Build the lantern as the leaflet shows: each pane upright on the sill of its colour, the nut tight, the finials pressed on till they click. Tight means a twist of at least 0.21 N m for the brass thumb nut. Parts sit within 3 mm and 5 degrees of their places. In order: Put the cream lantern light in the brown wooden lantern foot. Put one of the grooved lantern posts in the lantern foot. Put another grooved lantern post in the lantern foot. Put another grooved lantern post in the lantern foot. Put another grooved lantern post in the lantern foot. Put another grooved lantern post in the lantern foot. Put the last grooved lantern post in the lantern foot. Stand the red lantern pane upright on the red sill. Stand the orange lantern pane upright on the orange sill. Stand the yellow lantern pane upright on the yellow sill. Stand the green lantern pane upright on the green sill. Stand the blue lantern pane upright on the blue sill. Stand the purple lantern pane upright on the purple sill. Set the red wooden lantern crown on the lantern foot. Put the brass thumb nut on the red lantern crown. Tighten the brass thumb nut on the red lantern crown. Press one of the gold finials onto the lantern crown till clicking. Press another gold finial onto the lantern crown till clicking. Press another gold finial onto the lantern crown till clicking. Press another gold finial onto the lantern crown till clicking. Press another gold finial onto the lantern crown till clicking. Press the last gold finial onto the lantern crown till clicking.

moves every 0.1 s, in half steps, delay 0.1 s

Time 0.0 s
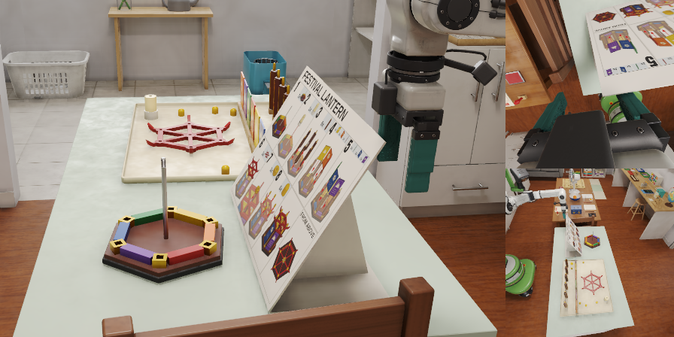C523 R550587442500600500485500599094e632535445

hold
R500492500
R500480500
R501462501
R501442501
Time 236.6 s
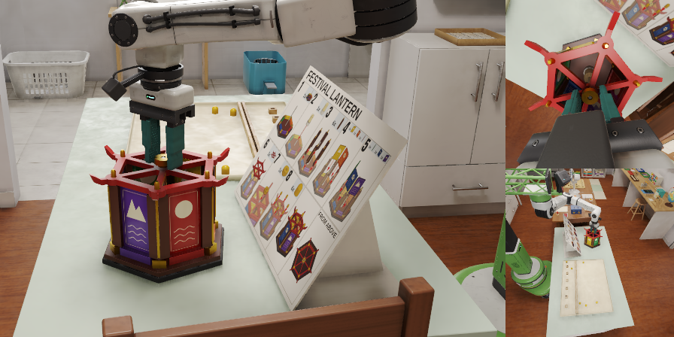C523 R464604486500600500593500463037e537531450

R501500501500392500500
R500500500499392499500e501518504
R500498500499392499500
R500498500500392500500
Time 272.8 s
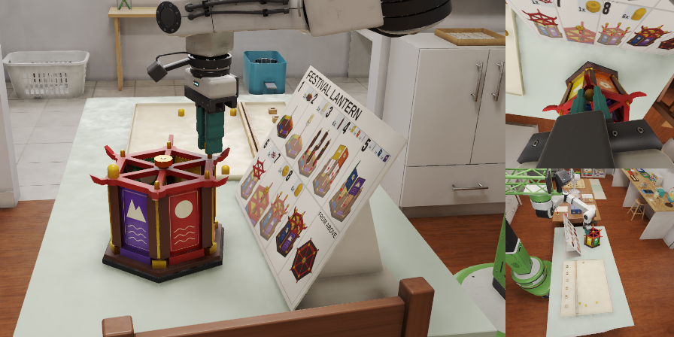C523 R482602497500600500551500414017e546527446

R500514500
R500510500
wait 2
R500506500
R500512500
R500516500
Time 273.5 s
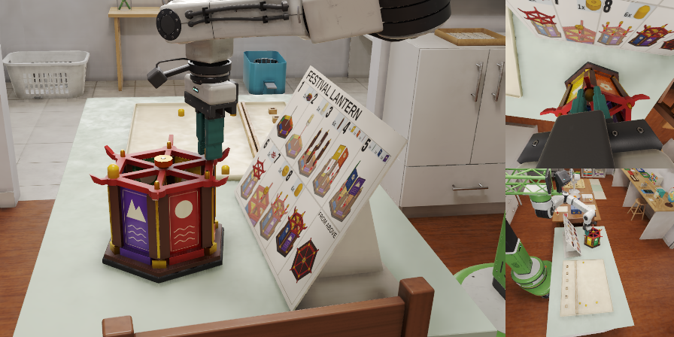C523 R482604497500600500551500414017e546528447

R500518500
hold
hold
hold
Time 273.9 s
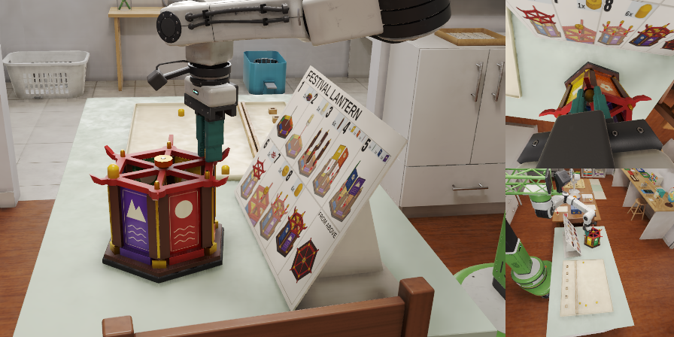C523 R482605497500600500551500414017e546529447

R500504500
R501496501
R501494501
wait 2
R500496500500500500514
R500498500
R500500500
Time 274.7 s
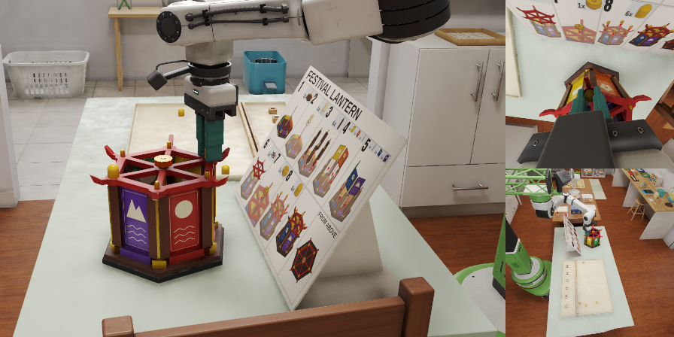C523 R482605497500600500551500414017e546529447

hold
hold
hold
hold
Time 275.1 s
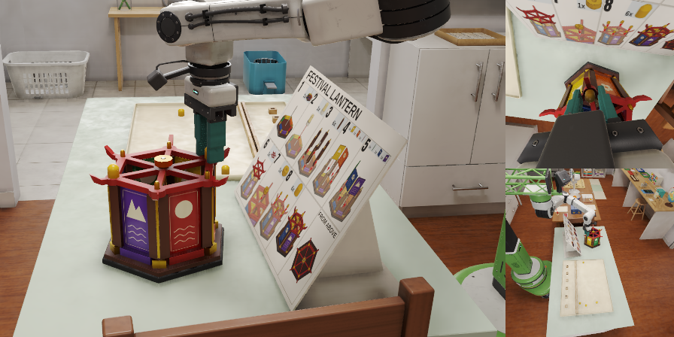C523 R482605497500600500551500414031e546529447

hold
R500484500
R501470501500498500500
R502458514500494500500
R503458530500486500500
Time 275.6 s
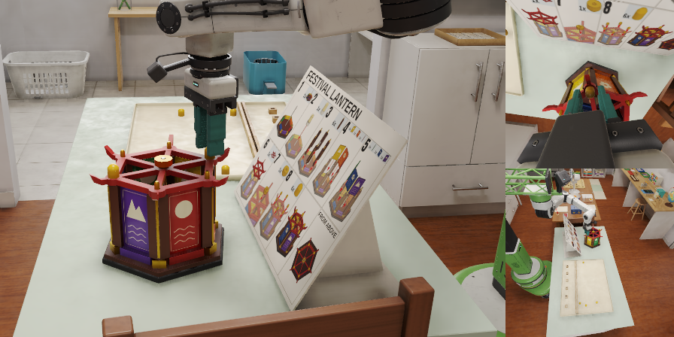C523 R482601497500600500552500415031e546527446

R503480560500480500500
R505508585500474500500e444522519
R505526596500474500500e431532528
R508532597500476500500e431544537
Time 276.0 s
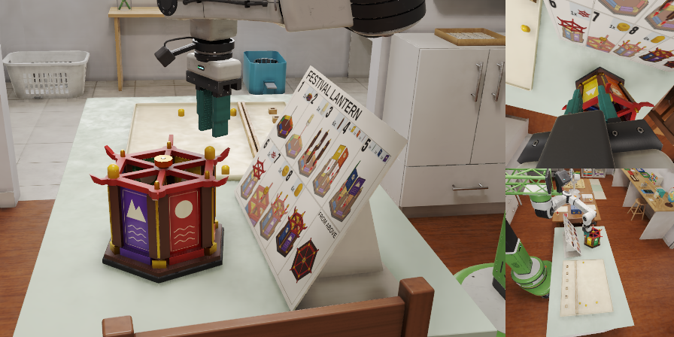C523 R483599514500600500567500426031e535530450

R506536595500476500500
R506540595500478500500
R505542594500478500500
R505542594500478500500
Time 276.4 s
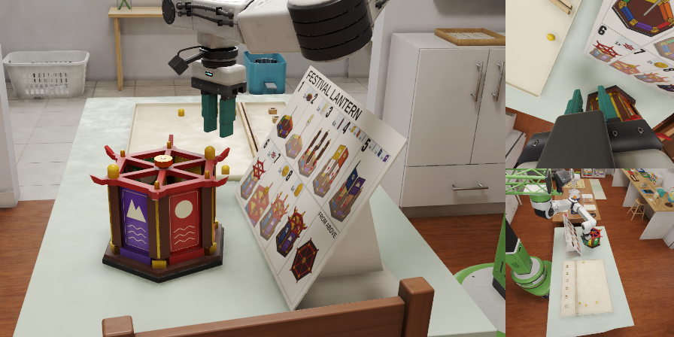C523 R485607532500600500577500436031e524539457

R505544591500478500500
R506548589500476500500
R507554587500476500500
R505560582501476501500
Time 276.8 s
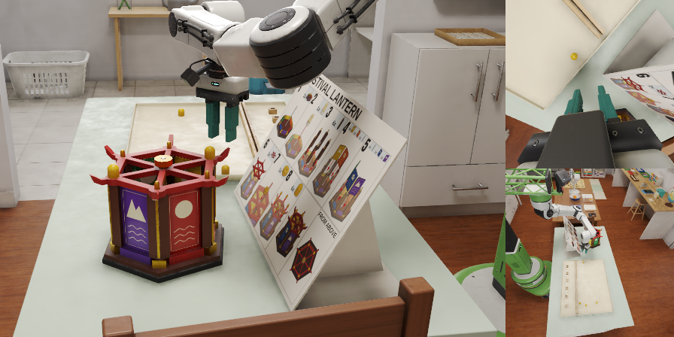C523 R486617551500600499587499451031e513551471

R504564567501478501500
R504564551500480500500
R502552531500484500500
R501538516501488501500
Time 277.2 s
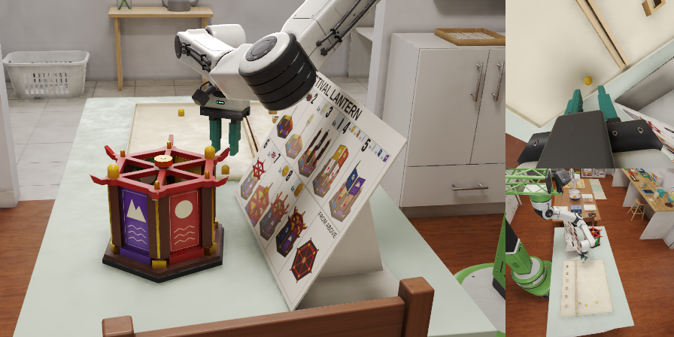C523 R487632565501600499594499466031e509565486

R501520504
hold
hold
hold
R499512499
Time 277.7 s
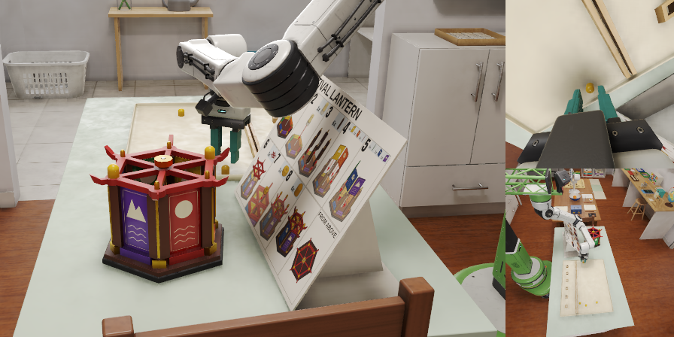C523 R487634566500600500595500469031e511567486

R499526499
R499534499
R500532497
R501518499
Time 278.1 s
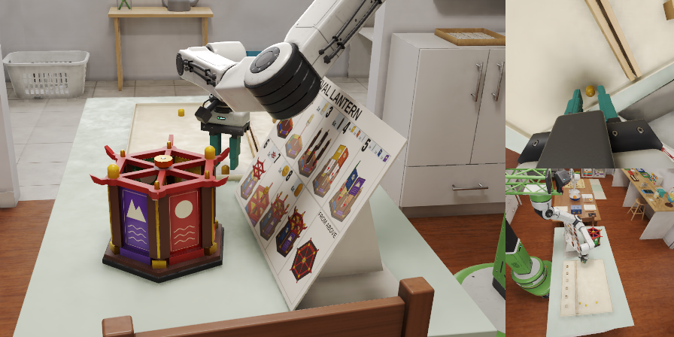C523 R487639565500600500595500468031e512568487

R500506500
hold
R500500500500500500469
hold
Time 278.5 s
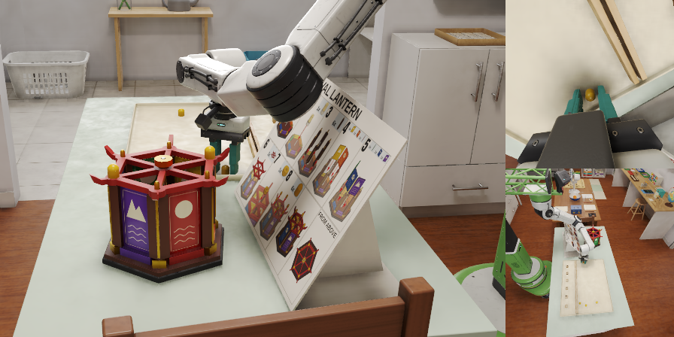C523 R487642565500600500595500468031e512569487

R500498500
hold
hold
hold
hold
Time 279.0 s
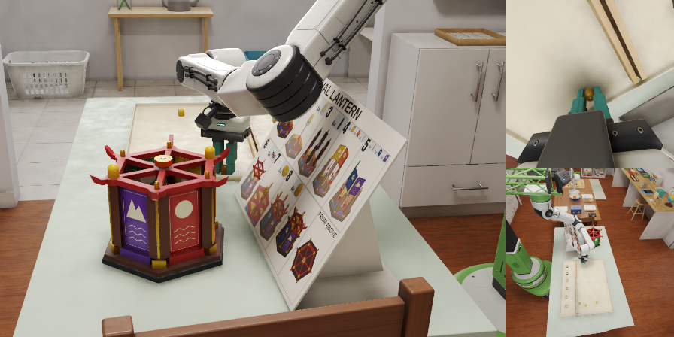C523 R487641565500600500595500469017e512569487

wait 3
R500482500
R500462497
R498436486500496500500
R494418470500492500500
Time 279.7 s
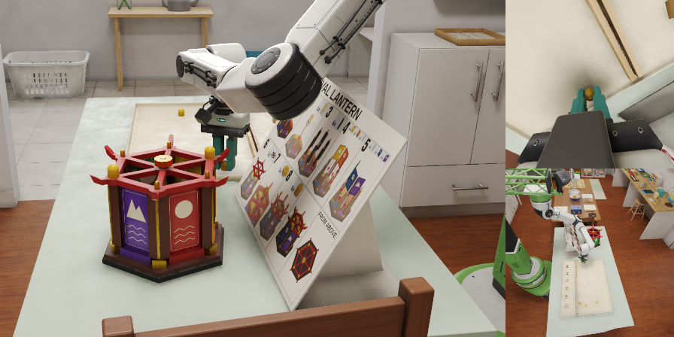C523 R486638565500600500595500468017e512568486

R489414450499492499500
R484420430499492499500
R482430416500490500500
R480440407500490500500
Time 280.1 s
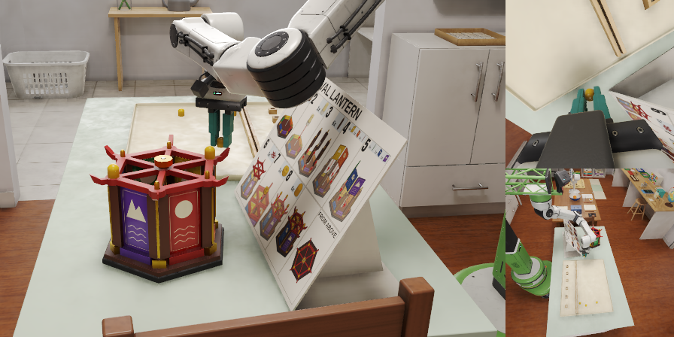C523 R484620555500600500597500474017e513560477

R480450402499492499500
R478456400499492499500
R479460397500492500500
R477460396500492500500
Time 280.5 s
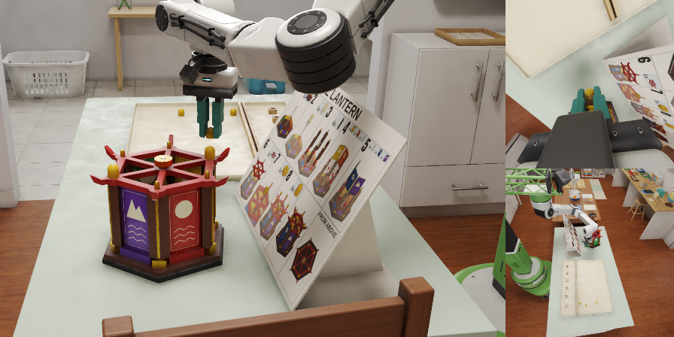C523 R479608532500600500598500481017e526548461

R477462396500492500500
R477462399500492500500e545456464
R479462397500492500500
R477460396499492501500
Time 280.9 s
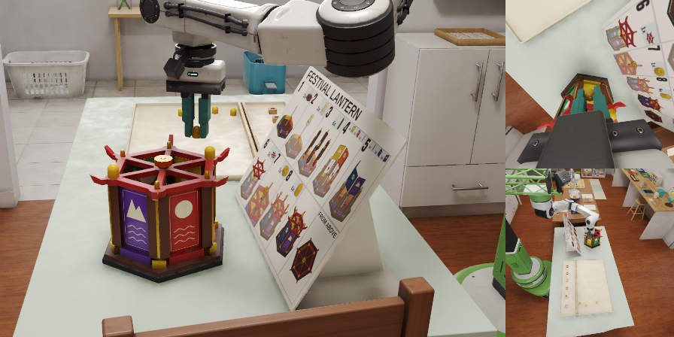C523 R475600512500600500599500486017e534541454

R477462396497492500500
R479464397499492499500
R477470396500492500500
R479478394500492500500e522474488
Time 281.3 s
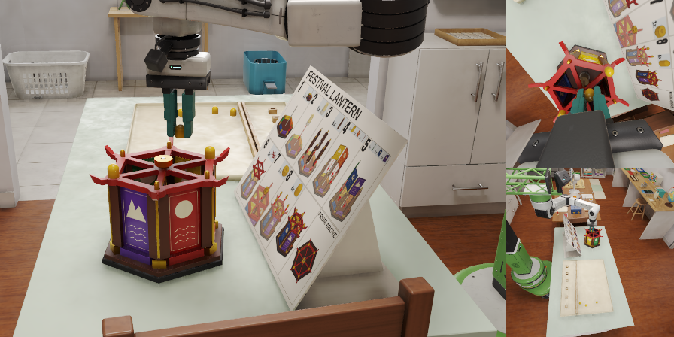C523 R469592487501600500600499493017e543533448

R478494400499490501500e514482492
R479510410499490501500e507492496
R487526441500492500500
R494532473500494500500
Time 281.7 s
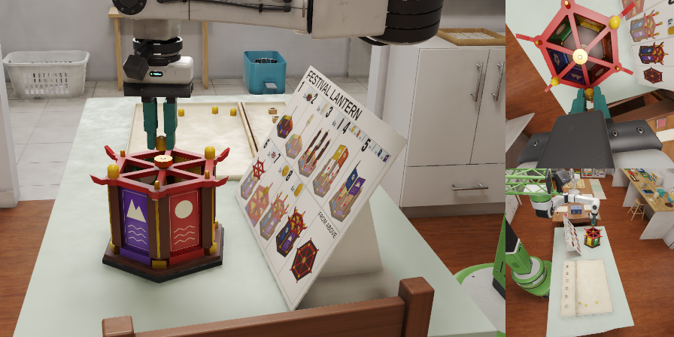C523 R465591468500600500600500499017e545530447

R499524493
hold
hold
hold
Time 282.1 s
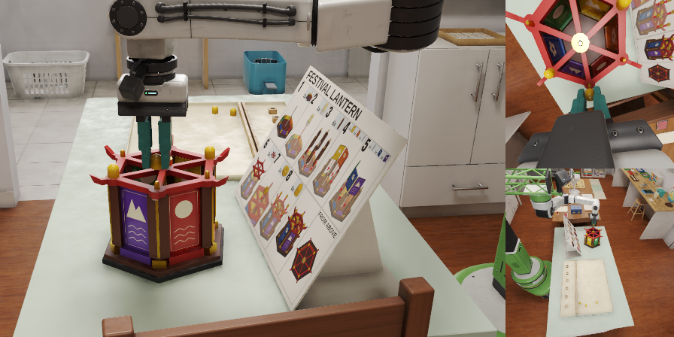C523 R464595465500600500600500502017e545533448

hold
R500510500
R499520501
R499526501
R499524501
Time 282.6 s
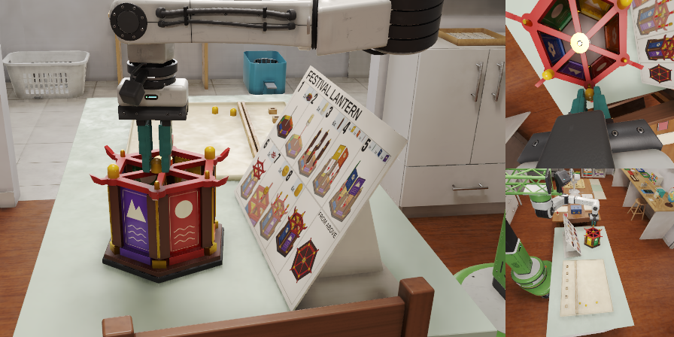C523 R464598465500600500600500502017e545534448

R500520500
R500516500
R500514500
R500514500
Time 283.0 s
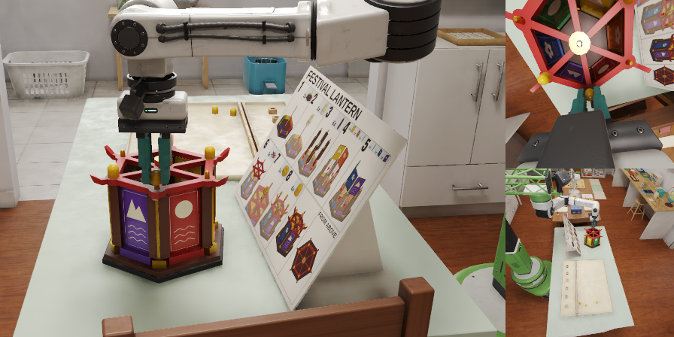C523 R464602465500600500600500502017e545536449

R500510500
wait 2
R501506501
R501510501
R500514500
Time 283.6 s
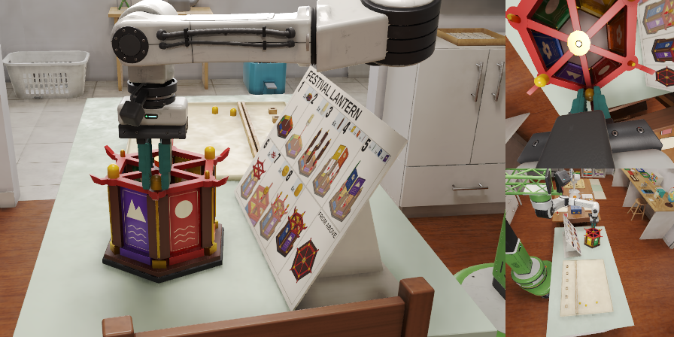C523 R464604465500600500600500502017e545538449

R500518500500500500500
hold
hold
hold
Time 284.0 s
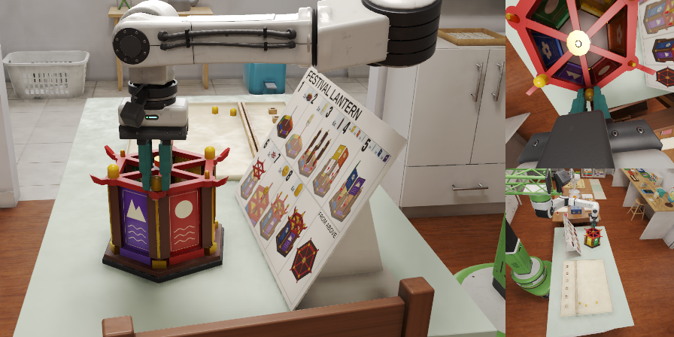C523 R464604465500600500600500502017e545538449

R500504500
R501496501
R501494501
hold
hold
R500496500500500500514
R500498500
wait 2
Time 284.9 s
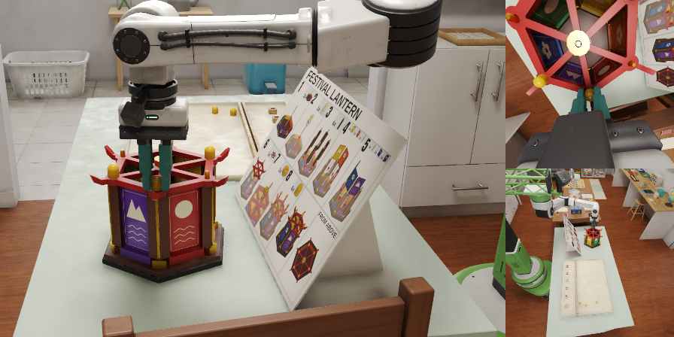C523 R464604465500600500600500502017e545538449

hold
hold
hold
hold
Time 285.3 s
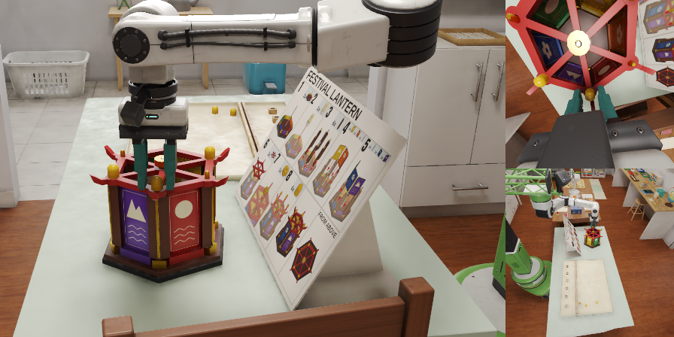C523 R464604465500600500600500502031e545538449

hold
R501490501
R501476501
R500460500e499474493
R500454500
R500458500
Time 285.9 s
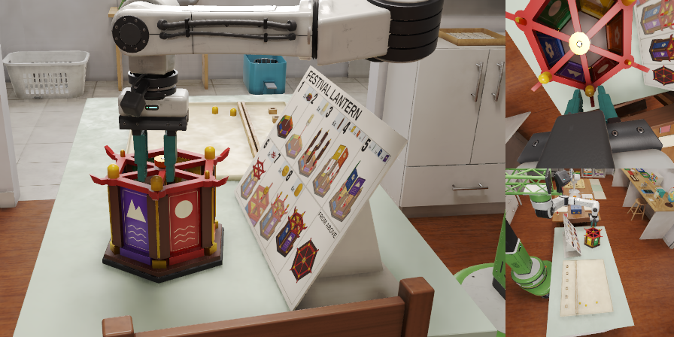C523 R464599465500600500600500502031e545535448

R500470500
R500484500
hold
hold
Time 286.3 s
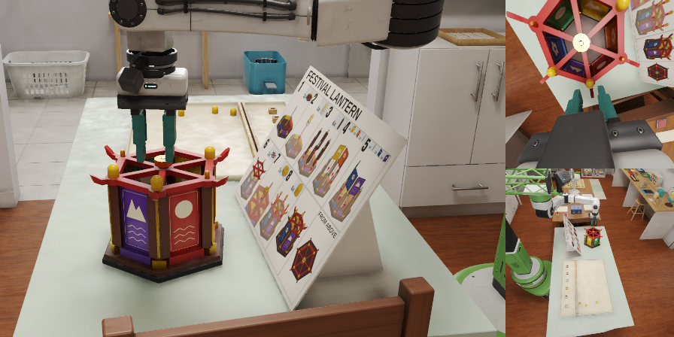C523 R464593465500600500600500502031e545532448

hold
B500497500
B499486500
R500498503 B499471500
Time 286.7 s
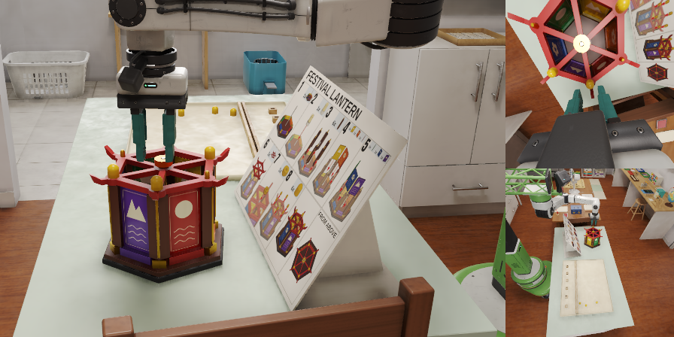C523 R464593466500600500600500502031e545532448

B499460500
B498453500
B498451500
B498454500
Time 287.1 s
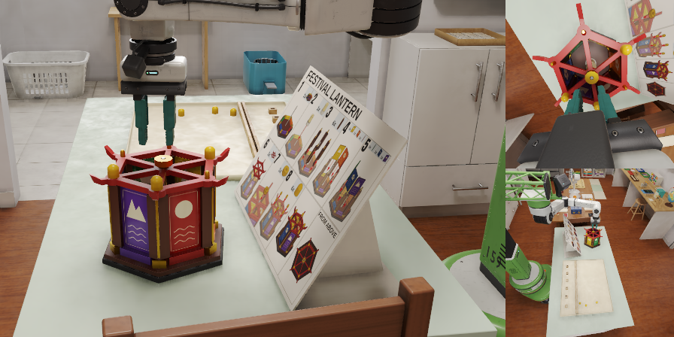C523 R462593487500600500600500502031e543532470

B498462500
B499475500
hold
hold
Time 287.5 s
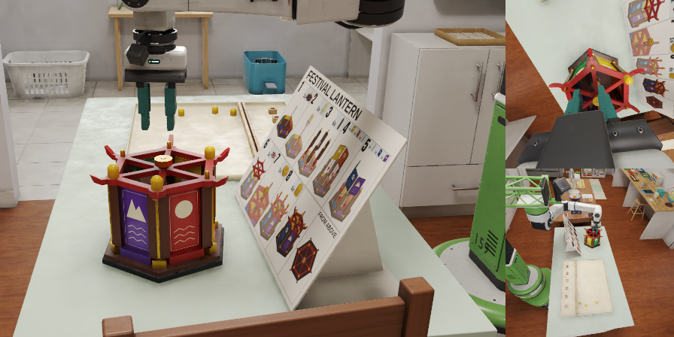C523 R460593498500600500600500502031e541532481

hold
hold
hold
hold
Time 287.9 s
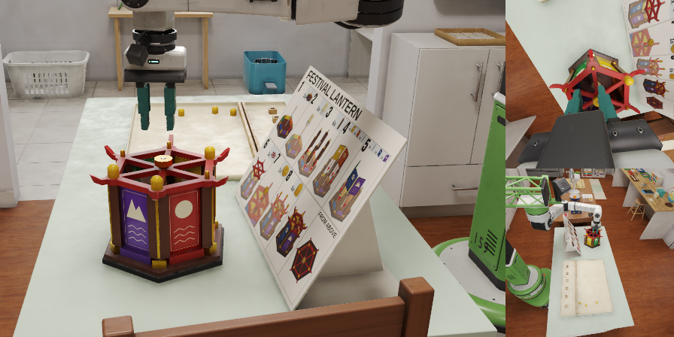C523 R460593499500600500600500502031e541532481

hold
R499504523
R498510545
R497516565
R496520575
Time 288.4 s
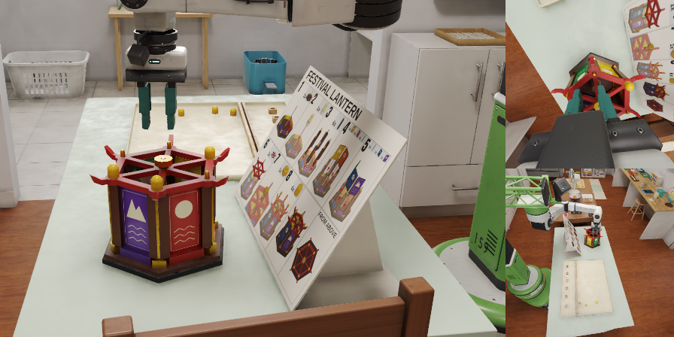C523 R460594503500600500600500502031e540533482

R495522589
R495524600e460518518
R494526606e452520522
R494526609e451526526
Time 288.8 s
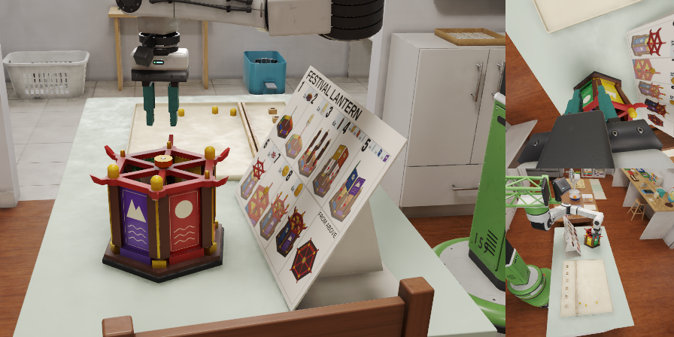C523 R459599521500600500600500502031e534537485

R494526609e446530533
R496526607e442526537
R494526606
R496526607
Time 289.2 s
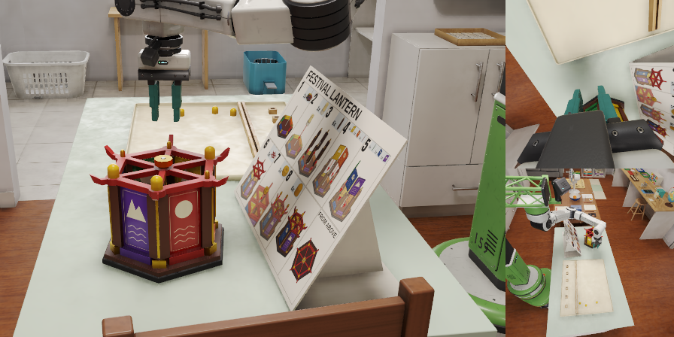C523 R458604545500600500600500502031e522543492

R493526607
R493526607
R494526606
R496526607e442520567
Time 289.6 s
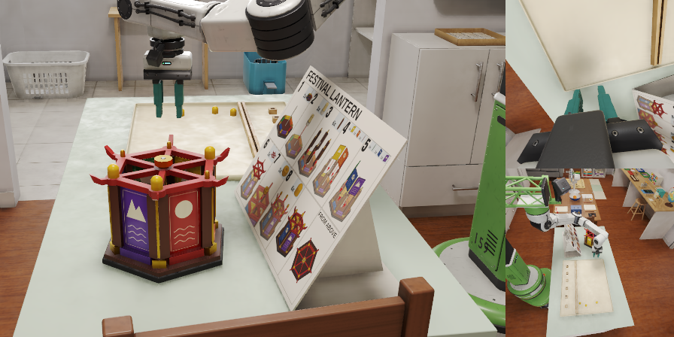C523 R457610568500600500600500502031e509549504

R496526607e443518571
R494524606e447520576
R494526606500498500500e452522580
R494526609e456518585
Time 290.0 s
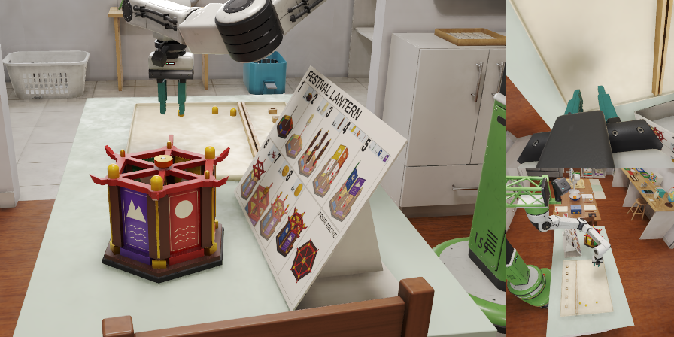C523 R456616591500600499600500502031e497554519

R494526609501500501500e461516588
R496526607e465514589
R494524606e468510592
R494524606e472508597
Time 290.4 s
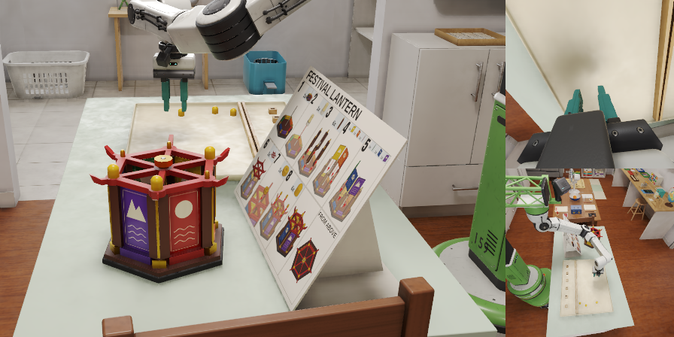C523 R455622617500600500600500502031e486558544

R493526607e478506600
R493526607e483504603
R494524606e487498604
R496524605e493496604
